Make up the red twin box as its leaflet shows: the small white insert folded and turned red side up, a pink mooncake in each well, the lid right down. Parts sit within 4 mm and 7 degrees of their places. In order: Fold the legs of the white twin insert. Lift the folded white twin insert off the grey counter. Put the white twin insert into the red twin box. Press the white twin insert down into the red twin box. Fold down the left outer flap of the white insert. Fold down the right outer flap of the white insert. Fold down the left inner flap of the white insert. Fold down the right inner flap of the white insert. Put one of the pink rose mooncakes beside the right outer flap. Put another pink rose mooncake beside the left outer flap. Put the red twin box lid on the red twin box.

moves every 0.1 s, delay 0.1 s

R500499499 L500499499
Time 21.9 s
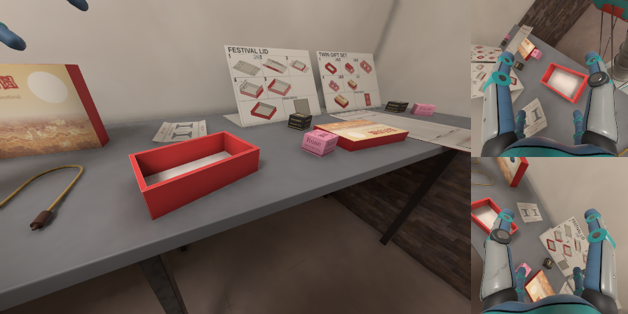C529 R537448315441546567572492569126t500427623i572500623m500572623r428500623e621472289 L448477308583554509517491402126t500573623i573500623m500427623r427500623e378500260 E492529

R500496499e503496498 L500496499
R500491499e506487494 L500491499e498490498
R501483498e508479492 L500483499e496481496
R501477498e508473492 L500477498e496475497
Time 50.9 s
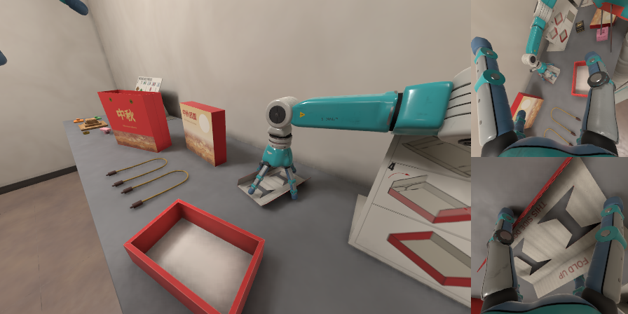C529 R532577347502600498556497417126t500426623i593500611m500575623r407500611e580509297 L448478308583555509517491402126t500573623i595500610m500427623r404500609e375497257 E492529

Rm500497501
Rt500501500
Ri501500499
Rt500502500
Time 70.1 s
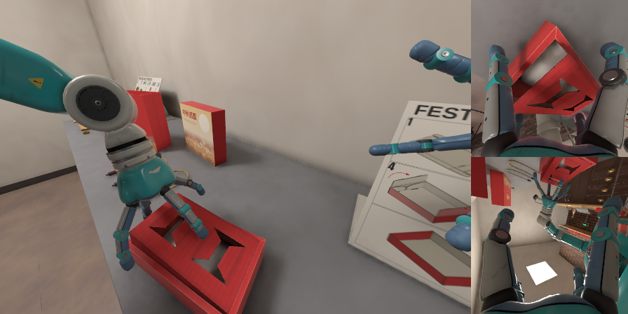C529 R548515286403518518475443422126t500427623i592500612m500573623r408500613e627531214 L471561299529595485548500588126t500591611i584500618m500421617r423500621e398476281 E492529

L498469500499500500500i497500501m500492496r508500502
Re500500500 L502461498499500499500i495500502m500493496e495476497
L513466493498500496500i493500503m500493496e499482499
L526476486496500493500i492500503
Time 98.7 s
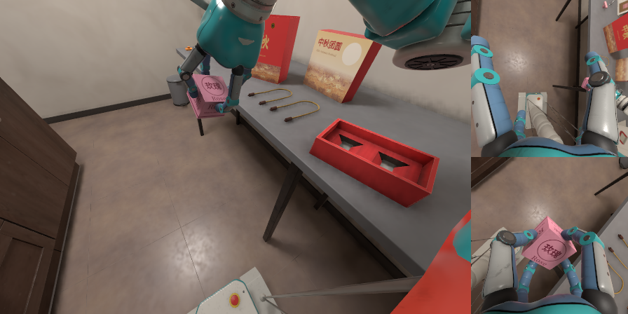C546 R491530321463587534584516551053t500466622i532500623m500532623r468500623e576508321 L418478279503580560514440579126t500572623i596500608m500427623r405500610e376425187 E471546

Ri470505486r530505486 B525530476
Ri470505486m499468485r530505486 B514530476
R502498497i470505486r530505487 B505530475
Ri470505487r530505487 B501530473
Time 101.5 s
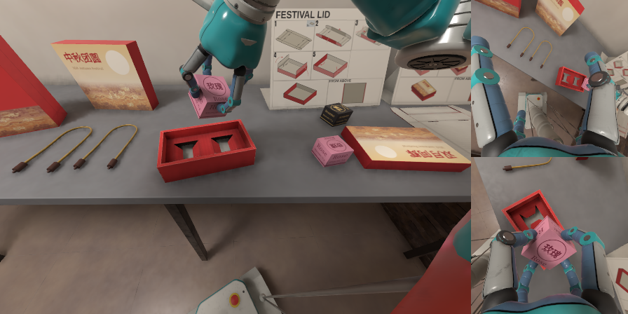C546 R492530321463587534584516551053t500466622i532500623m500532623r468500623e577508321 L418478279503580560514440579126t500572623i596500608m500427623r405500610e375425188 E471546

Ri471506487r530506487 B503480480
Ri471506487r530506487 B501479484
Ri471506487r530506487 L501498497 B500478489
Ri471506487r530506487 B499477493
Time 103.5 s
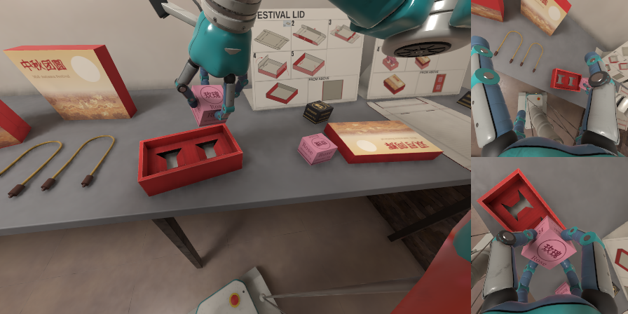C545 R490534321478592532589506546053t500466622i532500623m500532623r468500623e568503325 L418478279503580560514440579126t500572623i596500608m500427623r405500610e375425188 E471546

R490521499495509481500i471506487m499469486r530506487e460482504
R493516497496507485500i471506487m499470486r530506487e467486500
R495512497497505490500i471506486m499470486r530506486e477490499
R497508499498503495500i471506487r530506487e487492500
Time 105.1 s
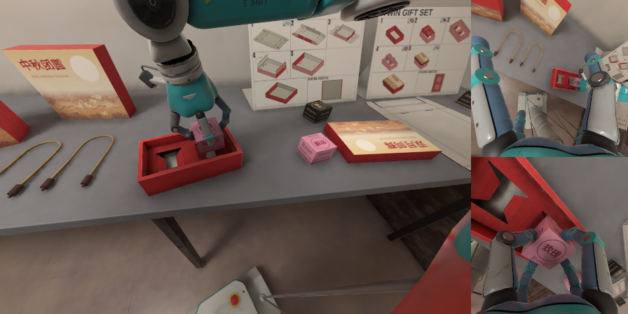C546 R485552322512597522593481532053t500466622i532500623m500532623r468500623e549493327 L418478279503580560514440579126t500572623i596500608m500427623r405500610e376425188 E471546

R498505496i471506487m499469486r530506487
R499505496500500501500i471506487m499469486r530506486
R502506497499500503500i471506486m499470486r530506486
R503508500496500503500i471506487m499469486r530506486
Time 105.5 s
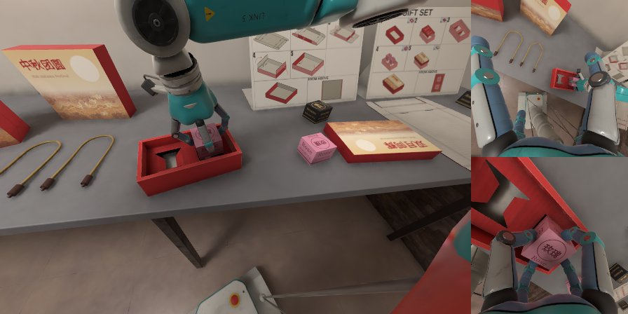C546 R485556321511597521593482532053t500466622i532500623m500532623r468500623e549495326 L418478279503580560514440579126t500572623i596500608m500427623r405500610e376425188 E471546

R502510503493500501500i471506487m499469486r530506487
R500510505491500500500i471506487m499469486r530506487
R500509504490500498500i471506487m499469486r530506487
R500508503491500498500i471506487m499469486r530506487
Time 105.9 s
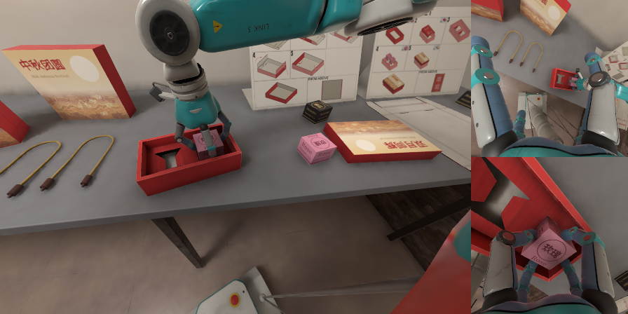C546 R485560322509599512593488534053t500466622i532500623m500532623r468500623e551498326 L418478279503580560514440579126t500572623i596500608m500427623r405500610e375425188 E471546

R500507501495500499500i471506487m499469486r530506487
R501505500498500499500i471506487m499470487r530506487
Ri471506487m499470487r530506487
Ri471506487m499470487r530506487
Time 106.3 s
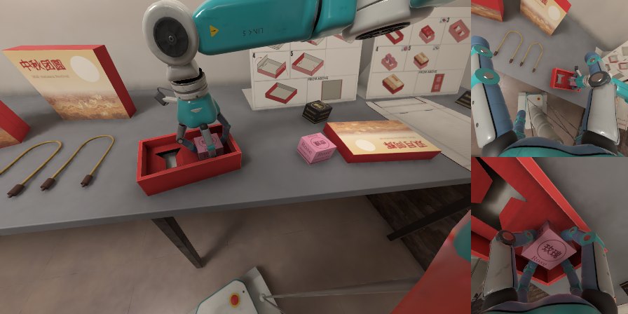C545 R485563323510599503593489535052t500467622i532500623m500532623r468500623e551499325 L418478279503580560514440579126t500572623i596500608m500427623r405500610e375425188 E471546

Ri471507487r530507487
Ri471507487r530507487
R501505500i471507487r530507487
R501507500t500512497i471507487r530507487
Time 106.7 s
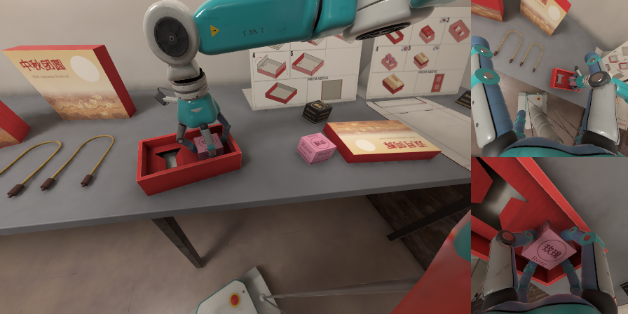C545 R485563323510599503593490535052t500467622i532500623m500532623r468500623e551499325 L418478279503580560514440579126t500572623i596500608m500427623r405500610e375425188 E471546

R501508500i471507486m499470486r530507486
Rt500516495i471500487m500470487r530500487
hold
hold
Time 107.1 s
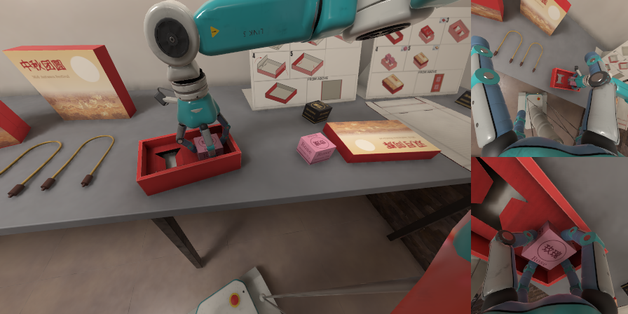C545 R485563323509600503593490535052t500467621i532500623m500532623r468500623e551499326 L418478279503580560514440579126t500572623i596500608m500427623r405500610e375425188 E471546

hold
R502507500t500511497i479500492m500478492r522500492
R502506500t500503500i493500499m500493499r507500499
R502503500t500499500i501500500m500501500r499500500
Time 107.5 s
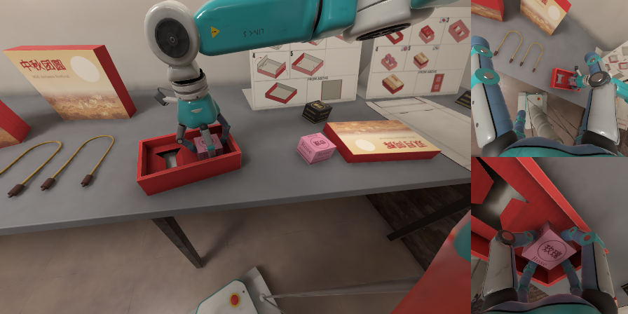C545 R485563323509600503593490535052t500467621i532500623m500533623r467500623e551499326 L418478279503580560514440579126t500572623i596500608m500427623r405500610e375425188 E471546

R502499500t500498500i502500500m500502500r498500500
R501488500t500496501i503500500m500502500r497500500
R502475500t500495501i505500500m500504500r496500500
R504466499500498500500t500485502i516500500m500515500r485500500
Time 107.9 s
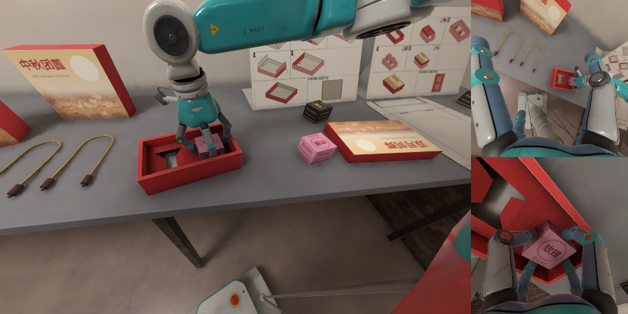C546 R485562323511599503593489535057t500465621i534500623m500535623r465500623e551498326 L418478279503580560514440579126t500572623i596500608m500427623r405500610e376425188 E471546

R509465499500494500500t500482501i519500500m500519500r481500500
R519474500499487501500r485500500
R530486500499479502500
R538495500499474503500
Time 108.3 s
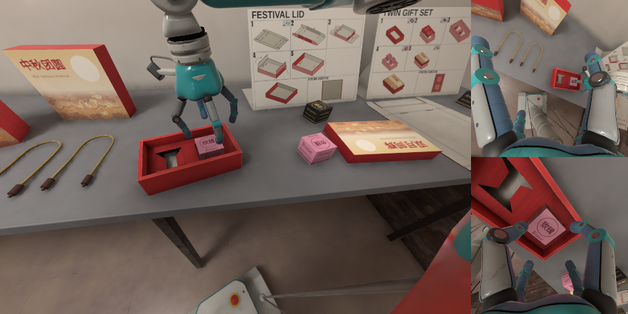C546 R489548323510599504589490544090t500448623i551500624m500551624r448500623e556491329 L418478279503580560514440579126t500572623i596500608m500427623r405500610e376425188 E471546

R541498500499472504500
R542499500499472504500r499500500
R541499501499471504500
R541499501499471504500
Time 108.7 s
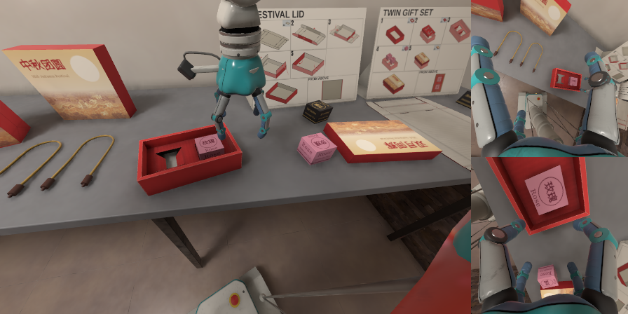C546 R506547323502600506565494576096t500446623i554500623m500555623r446500623e576487330 L418478279503580560514440579126t500572623i596500608m500427623r405500610e375425188 E471546

R541499500498471504500
R541499500498471504500
R541499501499471504500
R541499501499471504500
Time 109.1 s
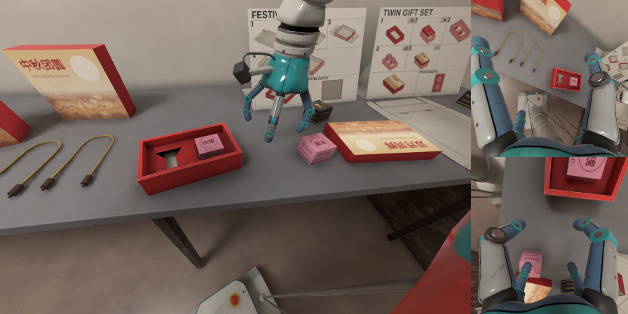C546 R524547324494600503526499596096t500446623i554500623m500555623r446500623e598480326 L418478279503580560514440579126t500572623i596500608m500427623r405500610e375425188 E471546

R541499501499471504500
R540502501499473504500
R537505501500477503500
R530510501500485502500
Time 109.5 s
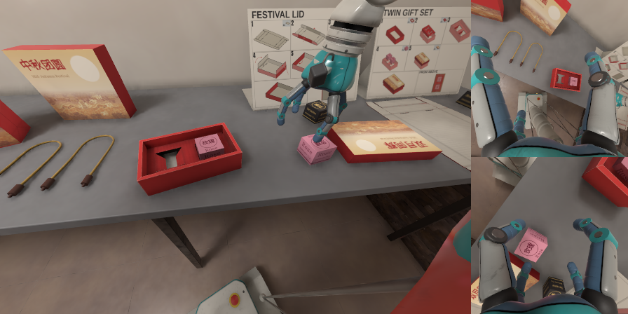C546 R539547324489599499489500599096t500446623i554500623m500555623r446500623e615471316 L418478279503580560514440579126t500572623i596500608m500427623r405500610e375425188 E471546

R523513500500492501500
R514510500500496500500
R507506501
hold
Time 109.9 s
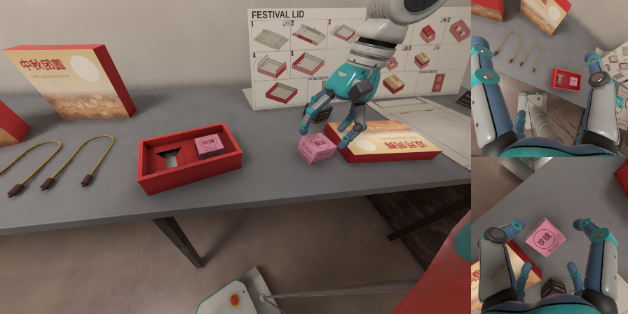C546 R552552324487599496469500595096t500446623i554500623m500555623r446500623e622467311 L418478279503580560514440579126t500572623i596500608m500427623r405500610e375425188 E471546

hold
hold
hold
hold
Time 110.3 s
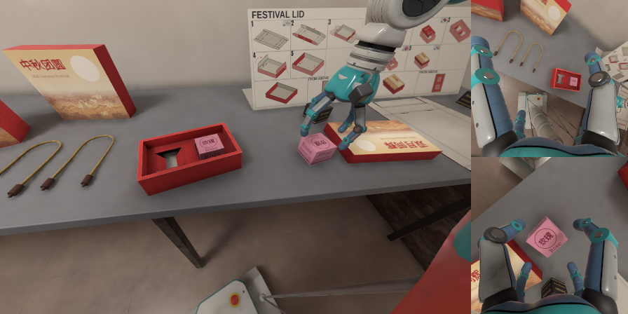C546 R552553324487599496469500595096t500446623i554500623m500555623r446500623e622468311 L418478279503580560514440579126t500572623i596500608m500427623r405500610e375425188 E471546

hold
hold
R500505499t500509500i492500500m500492500r508500500
R501511498t500513500i488500500m500489500r512500500
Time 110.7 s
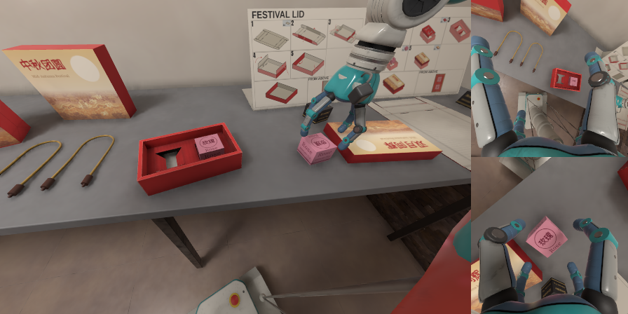C546 R552553324487599496469500595096t500446623i554500623m500555623r446500623e622468311 L418478279503580560514440579126t500572623i596500608m500427623r405500610e376425188 E471546

R502516498i488500500m500489500r512500500
R502517499500500501500i488500500m500488500r512500500
R501514500t500503500i488500500m500488500r512500500
R500509500t500505500i488500500m500488500r512500500
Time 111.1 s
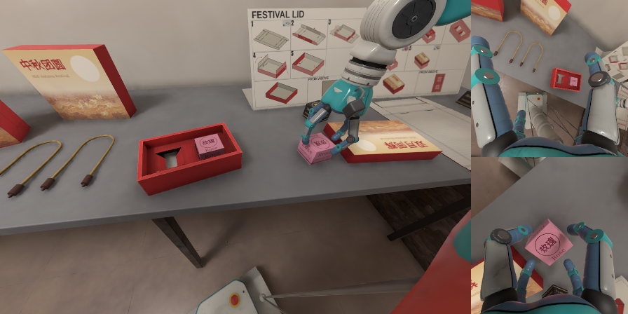C546 R552560324487599496469500595072t500458623i542500623m500544623r458500623e621472311 L418478279503580560514440579126t500572623i596500608m500427623r405500610e375425188 E471546

Rt500511500i489500500m500488500r511500500
Rt500512500i495500500m500494500r501500500
Rt500501500i496500499m500496499r504500499
Rt500504498i486500495m500486495r515500495
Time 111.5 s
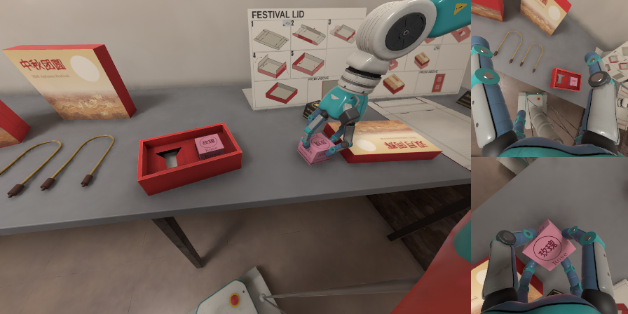C546 R552562324486599496469500595056t500465623i534500624m500535624r465500624e621473311 L418478279503580560514440579126t500572623i596500608m500427623r405500610e375425188 E471546

Rt500512495i475500490m500474490r527500490
Rt500518493i469500486m500469486r532500486
Rm500470487
hold
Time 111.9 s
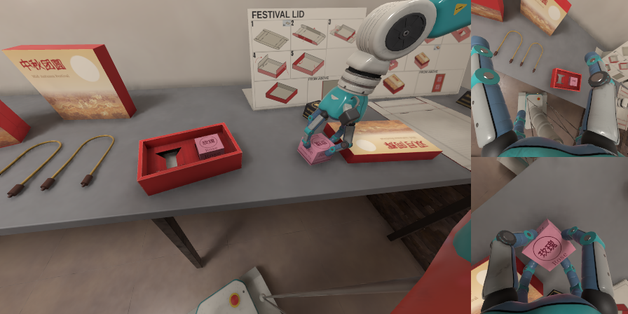C546 R552563324486599496469500595053t500467622i532500623m500533623r467500623e621473311 L418478279503580560514440579126t500572623i596500608m500427623r405500610e375425188 E471546

R500498499
R500491499
R500481500
R500468500
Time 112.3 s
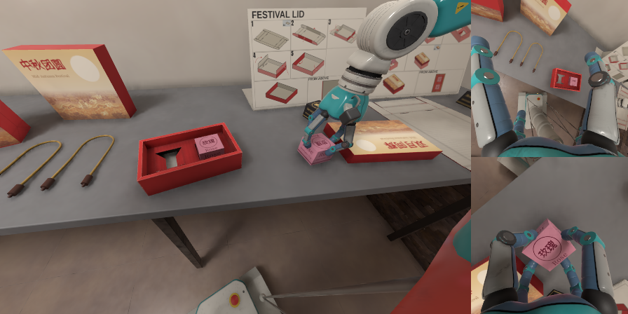C546 R552561324486599496469500595052t500467622i532500623m500533623r467500623e621473311 L418478279503580560514440579126t500572623i596500608m500427623r405500610e375425188 E471546

R497459499
R487462497
R475472496501499501500
R462484495
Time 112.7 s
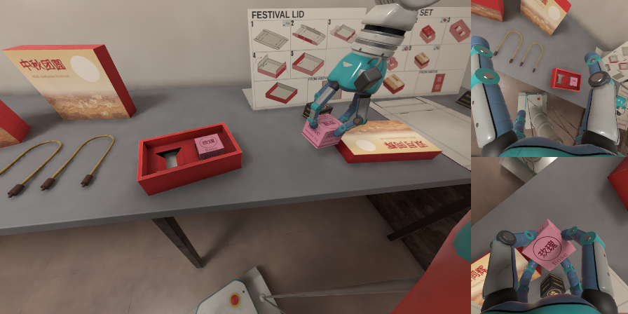C546 R550547324486599496469499595052t500467622i532500623m500533623r467500623e622465310 L418478279503580560514440579126t500572623i596500608m500427623r405500610e375425188 E471546

R454494493502499502500
R449498493503500502500
R448498492503500502500e456522526
R448498492503499502500e454520523
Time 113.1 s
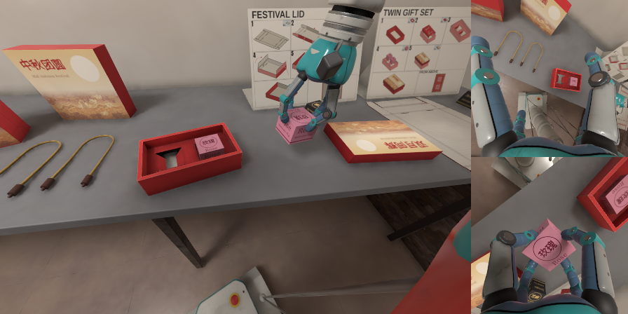C546 R531543321484599499468496595052t500467622i532500623m500533623r467500623e610474320 L418478279503580560514440579126t500572623i596500608m500427623r405500610e375425188 E471546

R448499492503499502500e452520519
R448499492503499503500
R449498492
R449498491502500502500
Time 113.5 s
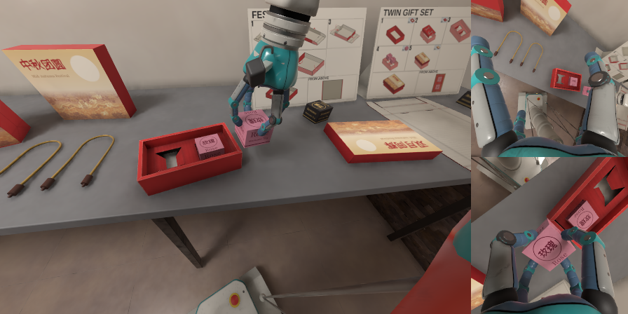C546 R511543319481598502467492594052t500467622i532500623m500533623r467500623e589482329 L418478279503580560514440579126t500572623i596500608m500427623r405500610e376425188 E471546

R449498492503500503500
R448499492503499503500
R449499492503499502500
R451500492503499502500
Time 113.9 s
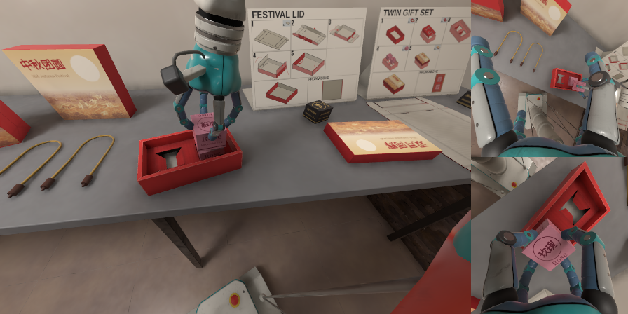C546 R485543315477597506467487594052t500467622i532500623m500533623r467500623e567487331 L418478279503580560514440579126t500572623i596500608m500427623r405500610e376425188 E471546

R455502493503500502500
R468505495502500502500
R481508496
R492507498
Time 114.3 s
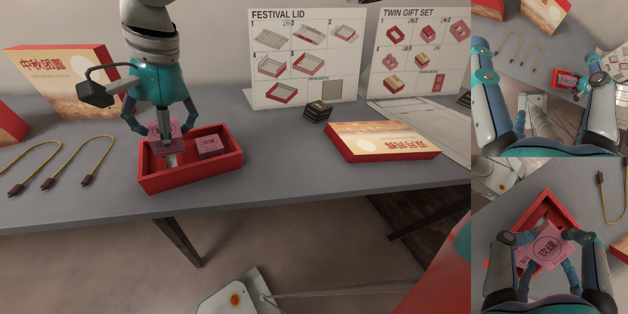C546 R467544313476597509467483593052t500467622i532500623m500533623r467500623e549489328 L418478279503580560514440579126t500572623i596500608m500427623r405500610e376425188 E471546

R498504499
hold
hold
hold
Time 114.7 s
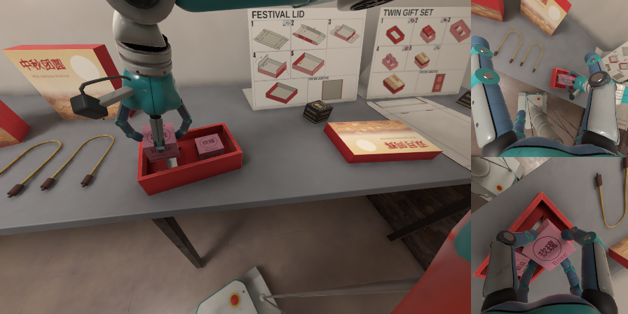C546 R464547313475596509467483593052t500467622i532500623m500533623r467500623e547490327 L418478279503580560514440579126t500572623i596500608m500427623r405500610e376425188 E471546

hold
R499505500
R499512501501501499500
R500513501
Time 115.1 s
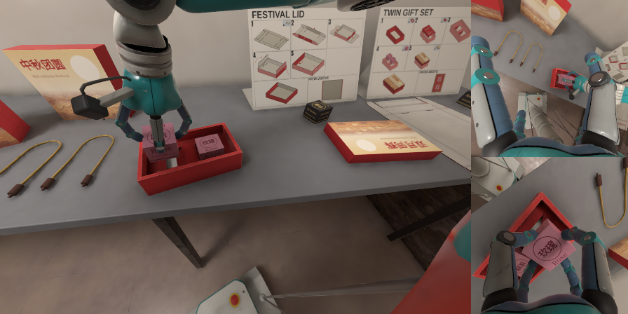C546 R464548313475596509467483593052t500467622i532500623m500533623r467500623e547491327 L418478279503580560514440579126t500572623i596500608m500427623r405500610e376425188 E471546

R501510500
R502507499
R503505499
R502505498500500498500
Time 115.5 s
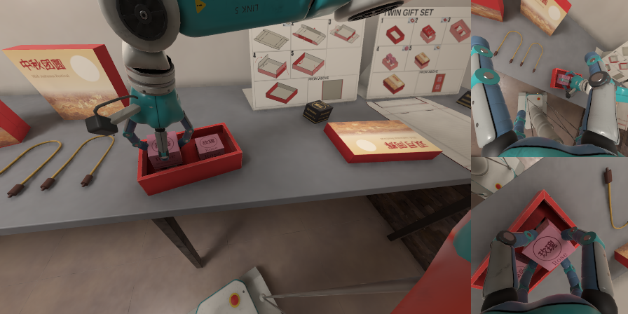C546 R464554313476597510467482593052t500467622i532500623m500533623r467500623e546493326 L418478279503580560514440579126t500572623i596500608m500427623r405500610e376425188 E471546

R500506497501500496500
R498508499498500495500
R497510502494500494500
R497510505492501494500
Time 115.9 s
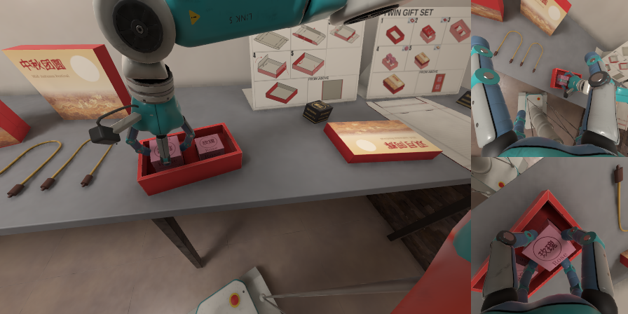C546 R464557313481598509466485593052t500467622i532500623m500533623r467500623e544494325 L418478279503580560514440579126t500572623i596500608m500427623r405500610e376425188 E471546

R498509505491501495500
R499508503493500497500
R499506501
R500502500499500500500
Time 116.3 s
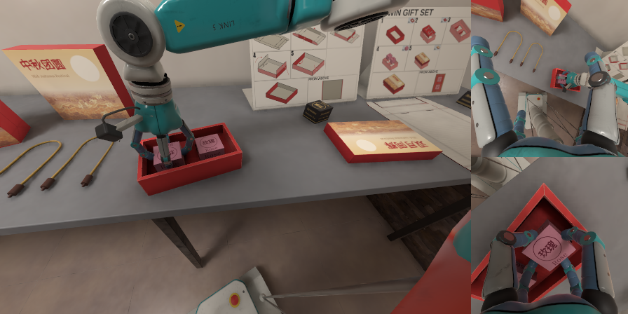C546 R463561314488599498467498594052t500467622i532500623m500533623r467500623e540496323 L418478279503580560514440579126t500572623i596500608m500427623r405500610e376425188 E471546

hold
hold
Rt500512496i477500492m499477492r523500492
R501499500t500504499i492500498m500492498r508500498
